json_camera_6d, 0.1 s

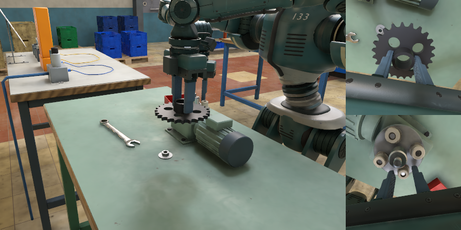R 77 -59 945, -1 93 37, -96 -11 25, 36. L 22 -25 670, -2 93 36, 49 33 -81, 42. Base. Camera 405, 1 -93 -37
{"right": {"position": [0.077, -0.059, 0.945], "rotation": [-0.275, 0.350, -0.896, -0.962, -0.110, 0.252], "gripper": 0.036}, "left": {"position": [0.022, -0.025, 0.670], "rotation": [0.873, -0.158, 0.461, 0.487, 0.328, -0.810], "gripper": 0.042}, "base": [0.000, 0.000, 0.000]}

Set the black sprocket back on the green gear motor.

{"right": {"position": [0.072, -0.087, 0.933], "rotation": [-0.371, 0.332, -0.867, -0.929, -0.148, 0.340], "gripper": 0.051}, "left": {"position": [0.023, -0.027, 0.669], "rotation": [0.873, -0.157, 0.461, 0.487, 0.328, -0.810], "gripper": 0.032}, "base": [0.000, 0.000, 0.000]}
